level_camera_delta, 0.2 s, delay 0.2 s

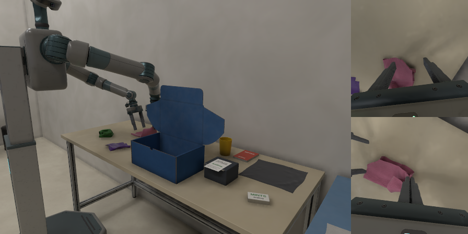R -153 457 1627, -4 100 4, 89 6 -45, 3. L -279 487 1745, 26 95 -19, 55 2 83, 87. Base. Camera 528, 0 23 97, 100 0 0

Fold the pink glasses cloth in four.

R500500500500500500499 L503503496497516494503
